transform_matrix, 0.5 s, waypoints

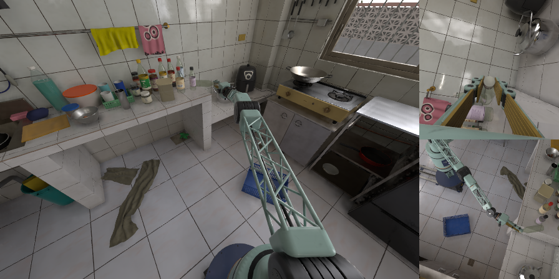R 1455 49 876, 95 30 -10, -7 -12 -99, 32. Base. Head -4 44. Camera 62 205 1450, 72 -5 -69, -7 -100 0
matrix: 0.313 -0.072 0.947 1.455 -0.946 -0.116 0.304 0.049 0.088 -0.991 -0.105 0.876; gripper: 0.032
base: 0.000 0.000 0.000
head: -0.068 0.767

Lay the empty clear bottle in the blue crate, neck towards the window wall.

matrix: 0.377 -0.056 0.925 1.451 -0.921 -0.124 0.368 0.064 0.094 -0.991 -0.099 0.878; gripper: 0.020
